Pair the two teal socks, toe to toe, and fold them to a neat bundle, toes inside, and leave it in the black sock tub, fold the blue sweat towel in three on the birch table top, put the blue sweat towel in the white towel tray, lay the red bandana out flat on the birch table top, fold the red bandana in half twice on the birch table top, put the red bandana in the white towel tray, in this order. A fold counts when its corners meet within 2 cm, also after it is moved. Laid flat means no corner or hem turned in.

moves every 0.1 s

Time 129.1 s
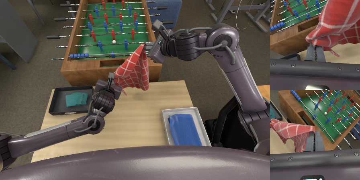C558 R513595362451558565549456576002e599597283 L469636350497553585590537480002e398603256

R510513500500499491500 L473484502494512511500
R507513500501499492500 L476486503494511511500
R505513500500499491500 L479487503494512511500
R501514499500498491500 L483486504494513511500
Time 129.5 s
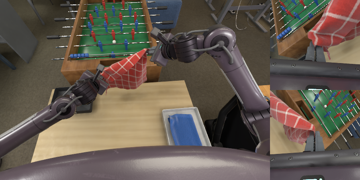C558 R517602362458564564541450576002e600596284 L458630352502560580578549461002e390598246

R498513500500498491500 L483485504494513511500
R497515499500498490500e496493512 L482483505494515511500e509507512
R496517499500498488500e497488515 L480481505493517512500e500493524
R496518499499498487500e495487516 L478481505493518514500e495483530
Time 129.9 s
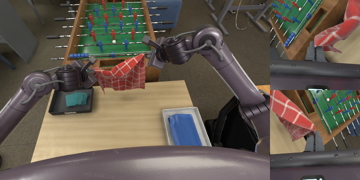C558 R515608363467570563531445577002e598593288 L450622354508567573558556441002e391599249

R496519499499497486500e492487518 L478483506492519515500e496481530
R497521499499496484500e490485519 L482489505493517516500e498482529
R498520499499495483500e488481522 L490501502494513517500e498480527
R500519497498494482500e486478523 L497511498494510518500e499481525
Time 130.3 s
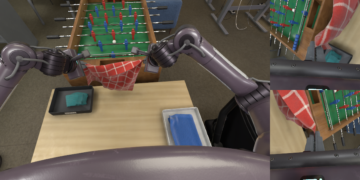C558 R514618363481577561512441580002e595586296 L442618356508577563528559424002e389590260

R501518494498494482500e485478522 L500516494494507517500e502485522
R502517486497495485500e489473520 L501517486495505515500e501487516
R503517470497497490500e498467516 L503517471496503510500e493484504
R505518456496499495500e504467511 L504518457496502505500e486479494
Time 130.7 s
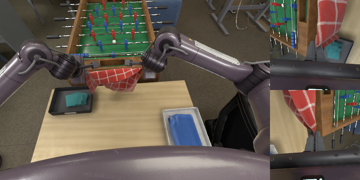C559 R514626356494582557494443582002e591574303 L442626349496582557509557418002e388583265

R505522448495500498500e504472507 L505522448495501501500e482476489
R505527447494499499500e501476506 L505527447494500499500e485479488
R505534450493499499500e497482506 L504534450493500499500e491492485
R505539453492500499500e496499502 L505538454492500499500e494503483
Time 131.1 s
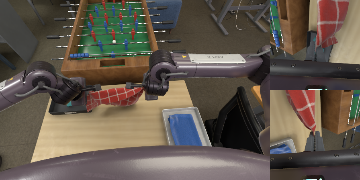C558 R516638335495586550492449586002e591563308 L444638328496586550508550414002e381575260

R505541453492500499500e497516498 L505540454493500499500e496506480
R504541452492500500500e498523495 L505540454493500500500e496509479
R504540452493500500500e498524494 L505540452493501500500e496507479
R505540453493500499500e498525493 L505540453493501499500
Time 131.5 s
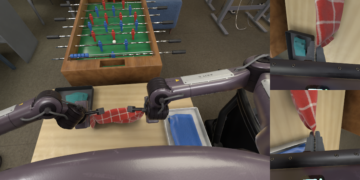C558 R518656315496591540492460591002e590572306 L446656308496592540508540409002e379578250

R504540454494500499500e498526492 L504540454494500499500
R504539455494500500500e498523490 L504540455495500499500
R504539456495500500500e499521490 L504539456496500499500
R504539456496499500500e497519491 L504539458496500500500
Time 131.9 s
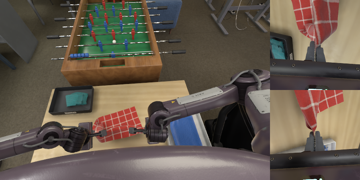C558 R520674295498595532492468594002e589583302 L448674288497595532509532406002e378579242

R504539457496499500500e493516494 L504539458497500500500
R504538458496500500500e488515496 L505538458497500499500
R504537458497500500500e484514498 L504536459498500499500
R503533460498500501528e481514498 L504533461498500500528
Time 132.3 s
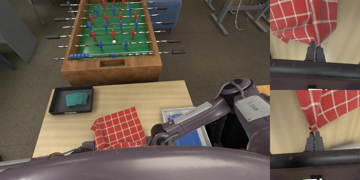C558 R522692277498596528491472596002e583591300 L449692270498596527509527404002e380585240

R503527465498500501500e482514497 L504527465
R503519472e486511497 L504519472
R502511480e490508497 L502511481
R501506488e494504498 L502505489
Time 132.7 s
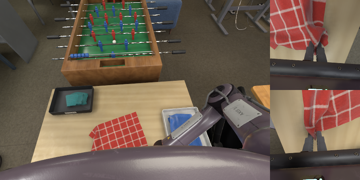C558 R523701265498596526491473596016e577596298 L451701258497596526508526404013e384591240

R501502495e498502499
R501498497e501500500 L501498497
R501493495e504500499 L501493495
R501486492e508500496 L501486492
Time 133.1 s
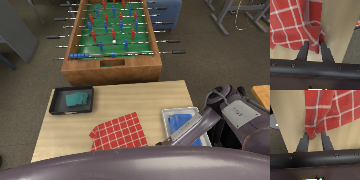C558 R523700262497597526491474596030e577597298 L451700256498596526508526404030e384591239

R502479490e514501493 L501479490
R502475490e518503490 L502475490
R501479493e517504490 L501479494500500500500
R501486497e512502491 L501486497
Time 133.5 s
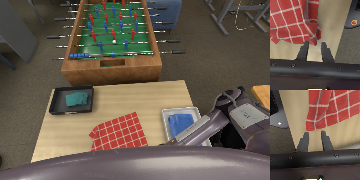C558 R523691259497597526491474596030e584598294 L451691253498597526509526404030e381587238

R501494500e506500495 L500493499
R500498500e501500498
Re500500500
hold
